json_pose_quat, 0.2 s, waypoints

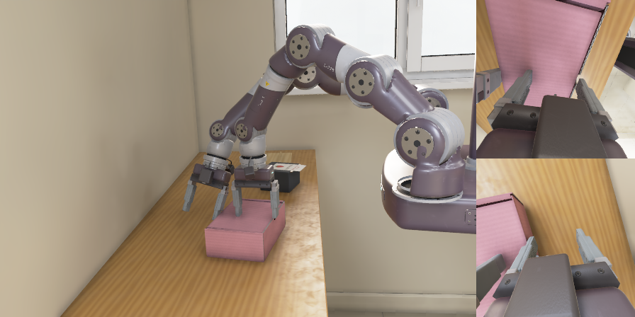R 623 18 83, 22 37 -90, 98 -7 20, 79. L 468 9 89, -2 0 -100, -100 0 2, 89. Base. Camera 109 1171 554, 32 -91 -25, -95 -31 -6
{"right": {"position": [0.623, 0.018, 0.083], "rotation": [0.059, -0.701, -0.679, -0.211], "gripper": 0.079}, "left": {"position": [0.468, 0.009, 0.089], "rotation": [0.007, 0.706, -0.708, -0.009], "gripper": 0.089}, "base": [0.000, 0.000, 0.000]}

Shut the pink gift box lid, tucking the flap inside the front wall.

{"right": {"gripper": 0.080}, "left": {"position": [0.467, 0.010, 0.086], "rotation": [0.011, 0.706, -0.708, -0.013], "gripper": 0.090}}
